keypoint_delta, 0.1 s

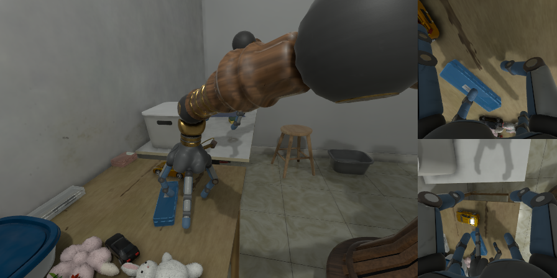R 53 213 842, -25 95 17, 44 27 -86, 139, tips 0 -80 179, 79 0 179, 0 79 179, -80 0 179. L -85 394 571, -13 99 6, 99 13 7, 83, tips 0 53 178, 144 0 159, -1 -50 177, -145 0 159. Camera 433, -1 35 94, 100 4 0

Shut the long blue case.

R499500500498499504502502497t500500500i501500499m499500500r500500500 L497505499519498500502506500i502500499m502492505r498500498
